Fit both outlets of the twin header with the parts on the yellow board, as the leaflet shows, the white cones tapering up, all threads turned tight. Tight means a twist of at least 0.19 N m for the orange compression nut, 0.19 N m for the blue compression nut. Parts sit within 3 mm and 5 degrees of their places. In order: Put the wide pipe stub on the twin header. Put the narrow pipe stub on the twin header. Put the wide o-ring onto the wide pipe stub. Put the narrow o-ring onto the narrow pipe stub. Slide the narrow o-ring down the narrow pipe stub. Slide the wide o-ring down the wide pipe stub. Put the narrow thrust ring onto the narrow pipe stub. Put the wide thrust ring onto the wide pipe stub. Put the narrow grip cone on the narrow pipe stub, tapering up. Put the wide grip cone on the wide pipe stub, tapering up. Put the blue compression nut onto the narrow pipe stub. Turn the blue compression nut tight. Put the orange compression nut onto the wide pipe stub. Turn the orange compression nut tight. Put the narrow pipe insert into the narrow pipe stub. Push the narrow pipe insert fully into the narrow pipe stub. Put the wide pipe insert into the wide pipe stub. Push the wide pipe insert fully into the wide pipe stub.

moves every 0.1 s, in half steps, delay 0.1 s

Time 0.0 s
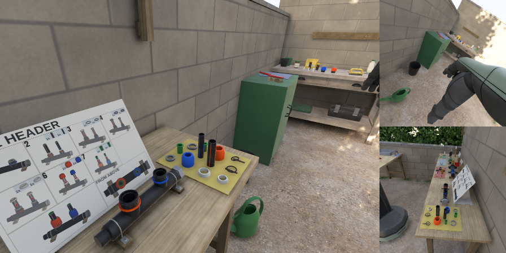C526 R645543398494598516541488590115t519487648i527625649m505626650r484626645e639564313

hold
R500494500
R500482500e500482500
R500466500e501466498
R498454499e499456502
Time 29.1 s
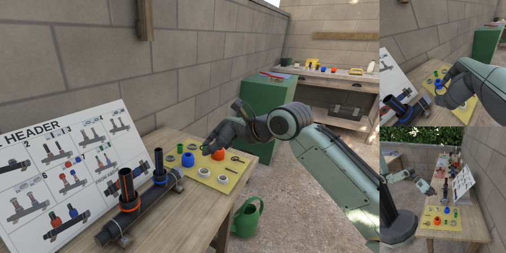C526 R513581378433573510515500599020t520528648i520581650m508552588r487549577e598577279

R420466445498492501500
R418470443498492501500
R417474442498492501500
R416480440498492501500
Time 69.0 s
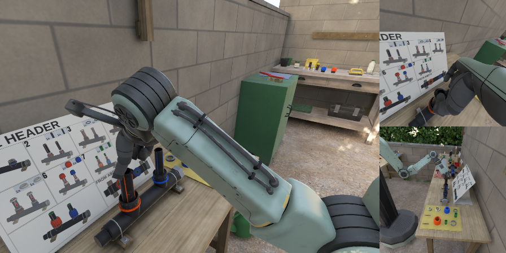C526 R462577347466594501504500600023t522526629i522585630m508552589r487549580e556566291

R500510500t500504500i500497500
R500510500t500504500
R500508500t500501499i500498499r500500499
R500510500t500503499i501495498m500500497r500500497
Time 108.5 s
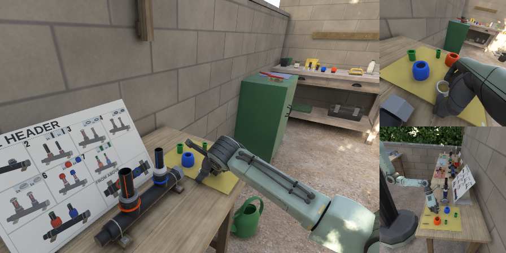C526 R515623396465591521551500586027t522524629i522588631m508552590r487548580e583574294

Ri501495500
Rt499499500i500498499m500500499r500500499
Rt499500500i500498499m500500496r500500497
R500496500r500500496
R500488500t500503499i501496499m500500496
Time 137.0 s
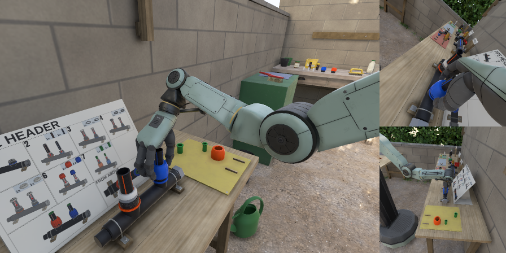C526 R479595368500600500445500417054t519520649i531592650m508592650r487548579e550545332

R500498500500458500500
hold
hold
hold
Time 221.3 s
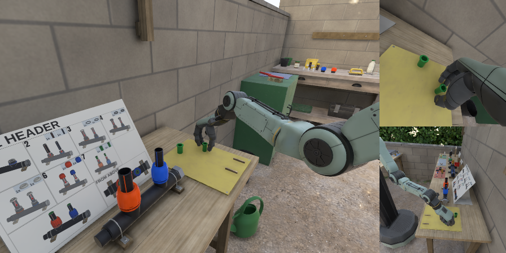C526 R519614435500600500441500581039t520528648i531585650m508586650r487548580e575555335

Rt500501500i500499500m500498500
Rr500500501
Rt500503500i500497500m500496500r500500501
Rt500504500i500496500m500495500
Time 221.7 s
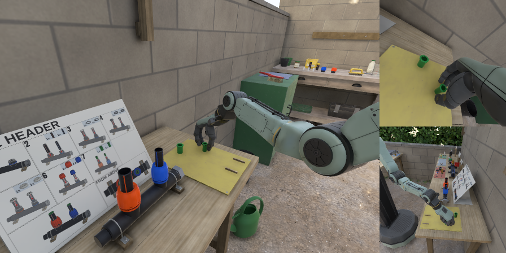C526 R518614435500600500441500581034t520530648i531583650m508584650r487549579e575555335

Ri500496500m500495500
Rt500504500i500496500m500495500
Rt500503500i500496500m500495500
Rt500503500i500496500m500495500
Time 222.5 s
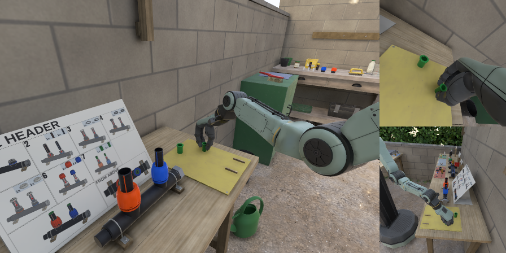C526 R518614435500600500441500581015t520539649i531573650m508571650r487548580e575555335

Rt500499500i500495500m500500499
Rt500502500i500499500m500499500
Rt501513496i499495498m500494497r500500498
Rt502523493i498493497m499490496r500500496
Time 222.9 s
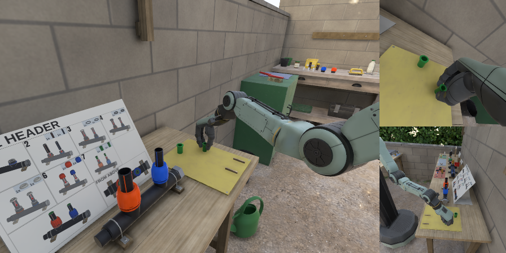C526 R518614435500600500441500581013t519538649i531570650m508570650r487548580e575555335

Ri498491496m499490495
R500492500m499489495r500500496
R500484500i499490496r500500497
R499474496i499490497r500500497
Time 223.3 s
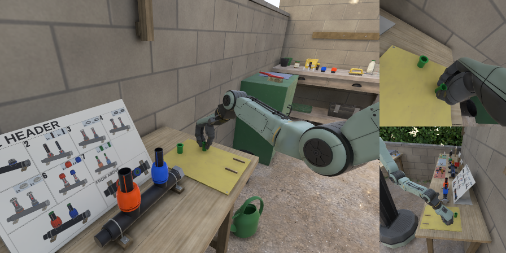C526 R518613435500600500441500581009t520541648i530570649m508569650r487549575e575555335

R493466488500498500500r500501497
R484452475500494500500
R475442459500492500500i498491497r500501497
R466434443499490498500t501521492r500501497
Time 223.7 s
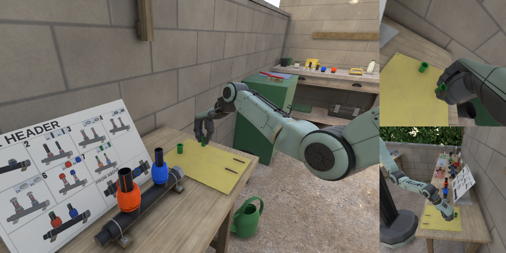C526 R516604431500600500439499579009t520541649i531570650m508569650r487549571e574557333

R459432431499488498500t502524491i497489496m499488494r500501497
R456432423499486498500t502526490i497488496m499486494
R453436420497484500500t502527489i497487495m499486493r500501498
R452438418497482500500
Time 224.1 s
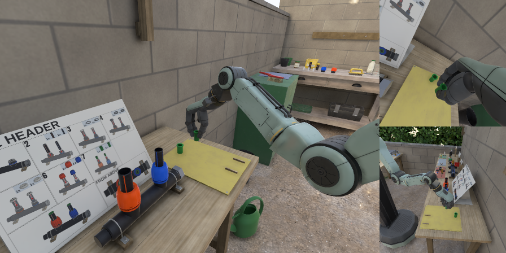C526 R507590416500600501432500573008t520542648i531570650m507568650r487551568e572560327

R451440420498482501500i498486494
R449442418498484501500
R451446417499484498500
R450448415499484498500
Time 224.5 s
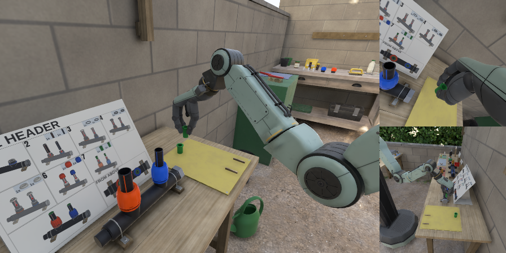C526 R497577398500600501423499564008t520542648i531569649m507568650r487551567e568561322

R450450415497486500500
R451456417497488500500
R453462423497488500500
R462474439498492501500
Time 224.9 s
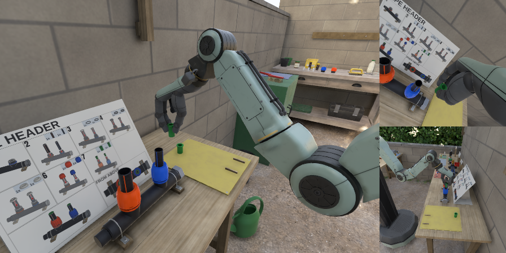C526 R486567380500600501417500556007t520543648i532569649m507568650r487551567e562561318

R475486459498496501500
R487494480
Rt501523492i497489496m500487494
Rt500517494i497491497m500489495r500501500
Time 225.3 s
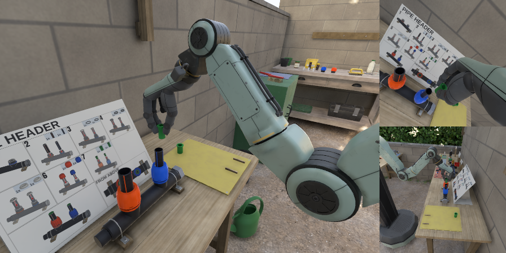C526 R481564372500600500416500554007t520542648i532569649m507568650r487551567e559561315

hold
R499502498
R494508489t500518494
R489518481
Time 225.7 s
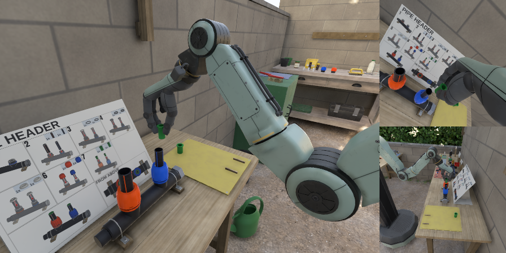C526 R481564372500600500416500554009t520542648i531570650m507568650r487552567e559561315

R489528481t500519494
R494534485t500520493
R497530492t500521493i498490497
R499524498t500521492i498489496m500488494
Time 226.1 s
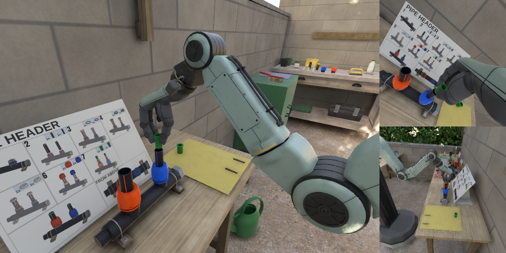C526 R479570368500600500416500554009t520542648i531570649m507568650r487552567e560563311

R500522500t500522492
R500522500
R502532499t501525490i498488495m499487493
R502536499t501527489i498487495m499486493
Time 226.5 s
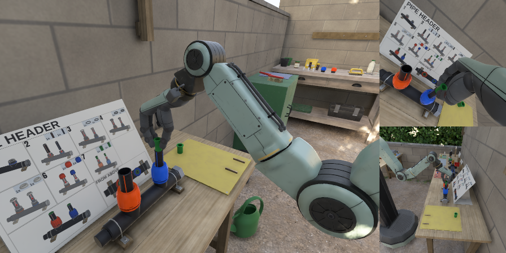C526 R479573369499600500416499554008t519541648i531569649m508568649r487552567e561564310

R500536500t503528489i498488496m499487494
Rt505527490
Rt507526490i496487495m500490496
hold
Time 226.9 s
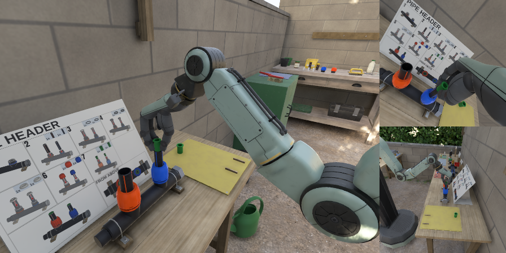C526 R479576369499600500416499554005t517543647i532570650m507565648r487552567e562565309

Rt505519493i497489496m500493497
R500516500t501507498i499496499m500498499
R500512500t499500500i501500500m499500500
R500510500t500499500m500501500
R499506498i500501500
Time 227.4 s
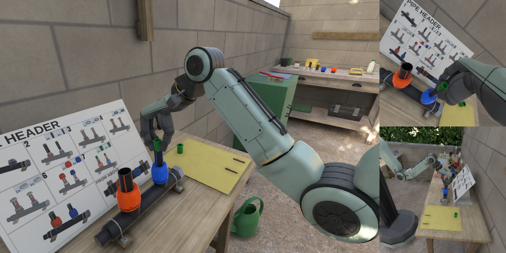C526 R479576369499600500416499554007t517542648i532571650m507565647r487552567e562565309

R500504497t500500499m500503501
R502502499t500498499i500503499m500505501
R500500500t501494500i499507499m500512502r500498504
R500498500t502492501i499509500m501516503r500497507
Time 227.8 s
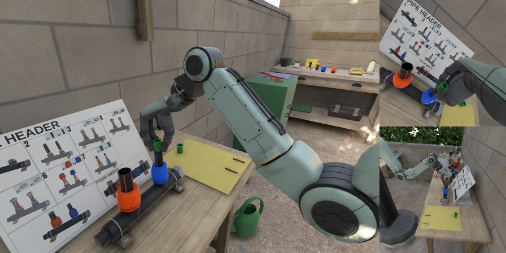C526 R479576368500600500416500554010t516540647i532573650m506566647r487552567e562565309

R500492500t502494501i498507500m502517503r500497508
R500484500t502497501i499502501m502508502r500498508
R500472500i500499500m501500500
R500464500m500496500r500500504
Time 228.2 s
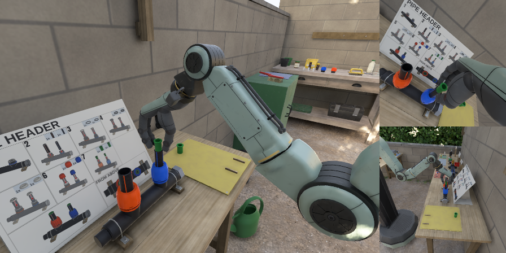C526 R479574368500600500416500554031t518533648i531581650m508584650r487549576e562564310

R498460501
R500464500
R500476500
hold
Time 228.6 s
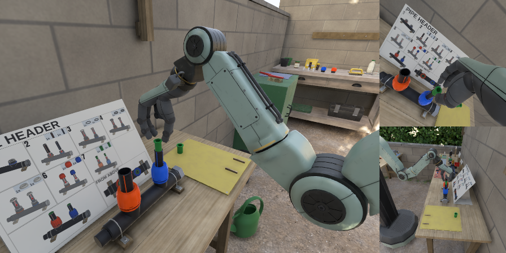C526 R479566369500600500416500554028t519533649i531580650m508580650r487549579e559562312

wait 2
Rt500503500i500497500m500497500
Rt500505500i500496500m500495500
Rm500495500
Rt500504500i500496500m500495500
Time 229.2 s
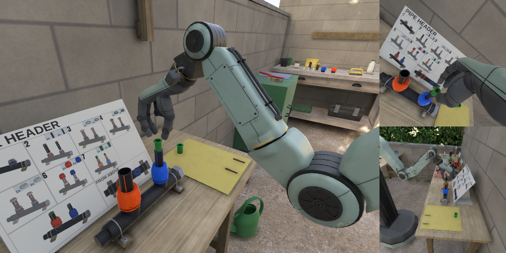C526 R479565369500600500416500554024t519535649i531578650m508577650r487549579e558561313

Rt500504500i500496500m500495500
Rt500504500i500496500m500495500
Rt500504500i499496500m500495500
Rt500504500i500496500m500495500
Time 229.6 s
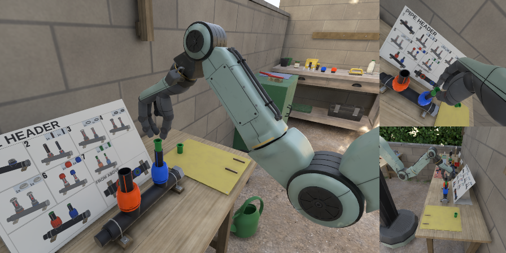C526 R479565369500600500416500554013t519540649i531573650m508571650r487549579e558561313

Rt500504500i500496500m500495500
Rt500504500i500495500m500495500
Rt500505500i500495500m500495500
Rt500505500i500495500
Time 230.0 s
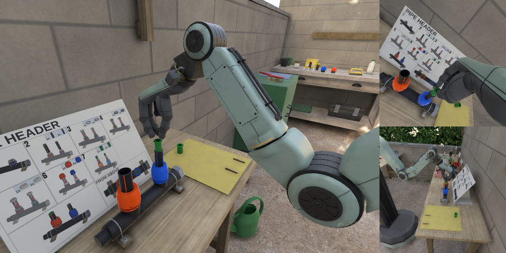C526 R479565369500600500416500554003t519544649i531568650m508565650r487549579e558561313

R500506500t500505500i500495500
R500518500t500503499i499498499m500498499
R500528500t501507498i499496499m499496498r500500497
R500532500t501509497i499496499r500500496
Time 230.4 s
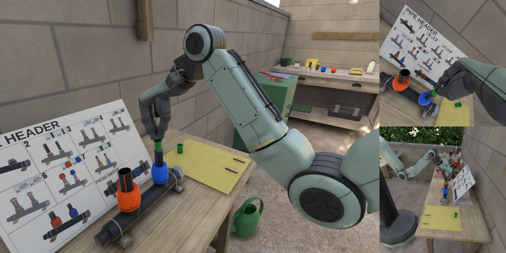C526 R479567369500600500416500554000t520549649i531563650m508562650r487549579e559562312

R502542499m500495499
R502556499t501511496m500495498r500500497
R503566500i499497498r500500497
R503568500t501511496r500500497
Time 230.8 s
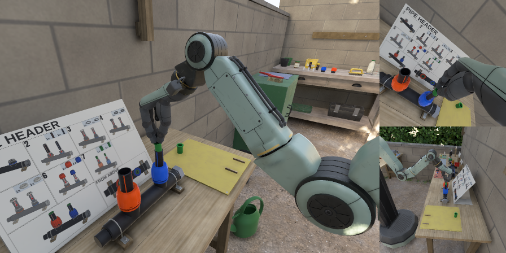C526 R479570369498600501416497554000t519548649i530561650m508559649r487549575e560563311

R502564499r500501497
Rr500501497
Rr500501497
Rr500501497
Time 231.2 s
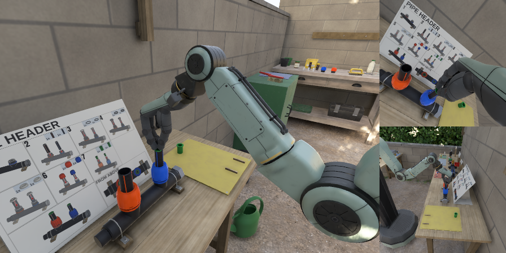C526 R479575369498600501416498554000t519547649i530561649m508558648r487549571e562565309

R502528499
R503510498r500501498
R502502499r500501498
Rm500498499
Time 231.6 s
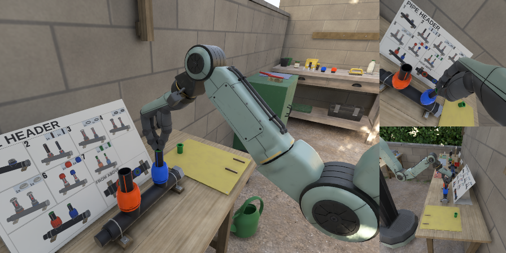C526 R479575369499600500416499554000t519549648i530560648m508559649r487551568e562564309

hold
hold
R500500500t501507498i500500501m499500499r500500501
R500498500t500495500i501510502m500511501r500498506
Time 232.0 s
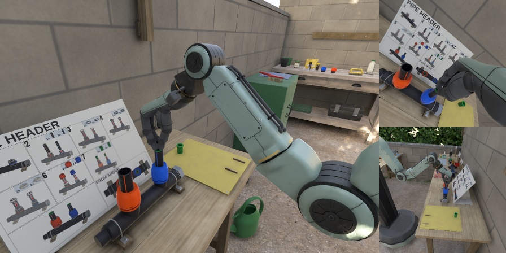C526 R479575369500600500416500554000t519549648i530561649m508560649r487551567e562564310

R500496500t500480501i501518502m501518501r500498510
R500492500t500475501i501520501m500523501r500499509
R498486501i501520499m500518500r500499507
R499482506i500512499r500499504
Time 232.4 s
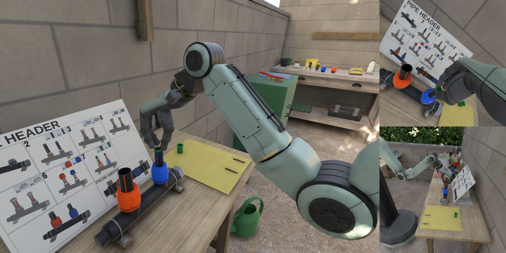C526 R479574368500600500416500554023t520534649i531576651m509577650r487549576e561564310

R505484521i499506499
R511492539500502500500i499501500
R515506564500504500500
R520518585500508500500
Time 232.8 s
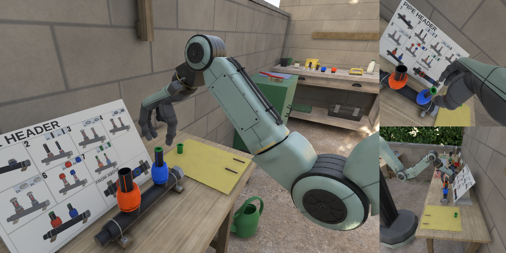C526 R480571373500600500416500554044t520525649i531588650m508587650r487548580e560562313

R523530595500510500500
R523538595502510499500
R523542595502510499500
R522544593501512502500
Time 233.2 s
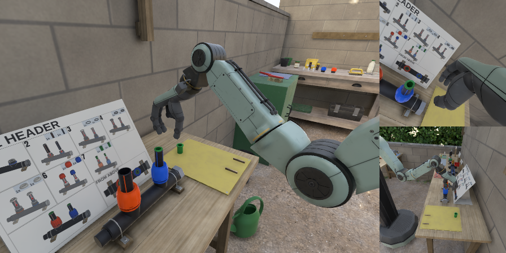C526 R485577393501600499419501559044t520525649i531587650m508587650r487548580e561559321

R523548592501512502500
R523550592503512500500
R522552591503512500500
R521554589503510500500
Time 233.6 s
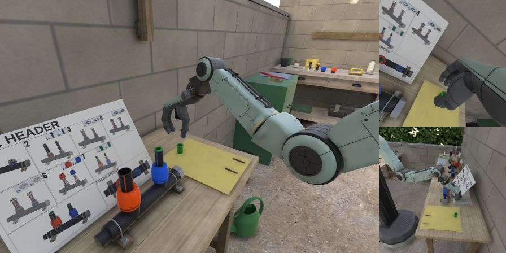C526 R490587413501600499425501566044t520525649i531587650m508587650r487548580e563554330

R518556581503508500500
R517556570503508500500
R513548548
R507536527
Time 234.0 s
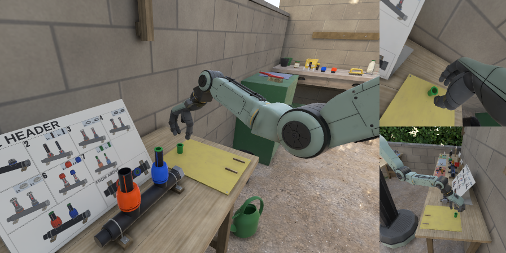C526 R494599431501600499429502571044t520525649i531587650m508587650r487548580e562546340

R501520512503502500500
R500506503
hold
hold
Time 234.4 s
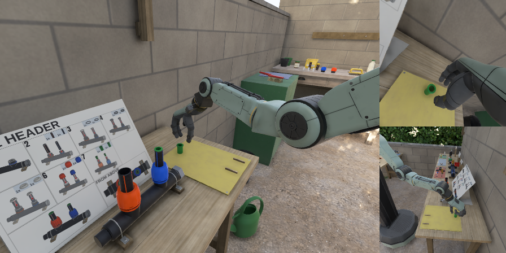C526 R495604434501600499430501572044t520525649i531587650m508587650r487548580e562544342

R494516495501500502500
R489534488
R486542485
R486538488
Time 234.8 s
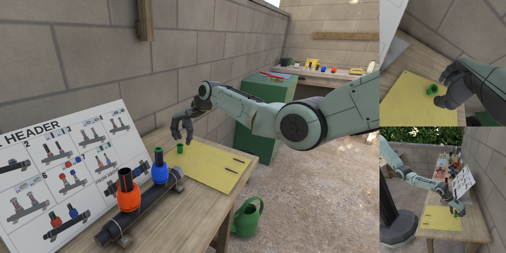C526 R494607433500600500430500572044t520525649i531587650m508587650r487548580e562545341

R490528490
R494518492
R498510497
R499504498
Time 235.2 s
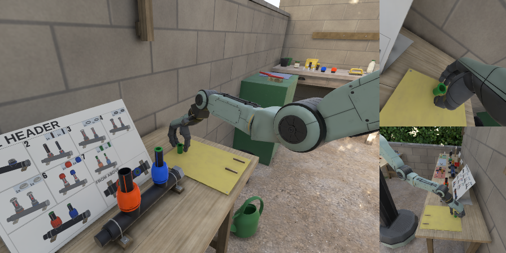C526 R491614431500600500430500572044t520525649i531587650m508587650r487548580e561545340

hold
hold
Rt500504499i500499500m500499500
Rt500507499i500496500m500495500
Rt500506500
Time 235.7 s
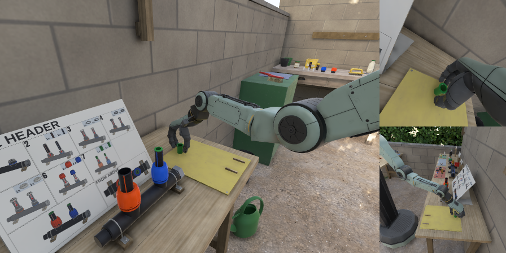C526 R491614431500600500430500572041t520526649i531587650m508586650r487548580e561545340

Ri500496500m500495500
Rt500503500i500496500m500495500
Rt500504500i500496500m500495500
Rt500505500i500496500m500495500
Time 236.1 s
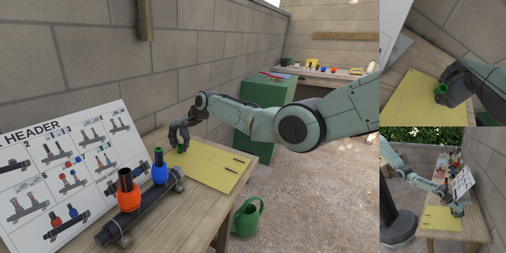C526 R491614431500600500430500572030t520532649i531581650m508580650r487548580e561545340

Ri500496500m500495500
Rt500504500i500496500m500495500
Rt500504500i500496500m500495500
Rt499500500i500496500m499500500
